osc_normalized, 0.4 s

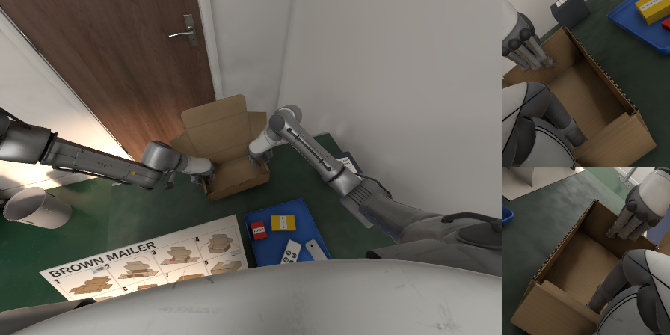R 558 -111 56, 1 -4 -100, -17 98 -4, 7, tips 15 30 135, 19 54 131, 7 52 71, -11 47 60. L 512 106 44, 0 3 -100, -18 98 2, 2, tips 16 -33 134, 19 -54 133, 7 -50 66, -11 -46 60. Base. Head -9 57. Camera 125 -9 728, 53 -8 -84, -15 -99 0

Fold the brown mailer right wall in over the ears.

[0.001, -0.002, -0.069, 0.015, 0.002, -0.015, 1.00, 0.000, 0.000, 0.000, 0.000, 0.000, 0.000, -0.001, -0.001, 0.008, 0.000, 0.000, 0.000, 0.000, -0.002, 0.000, 0.000, 0.000, 0.000, 0.99, 0.000, 0.000, 0.000, 0.000, 0.000, 0.000, 0.000, 0.000, 0.000, 0.000, 0.000, 0.000, 0.000, 0.000, 0.000, 0.000, 0.000]
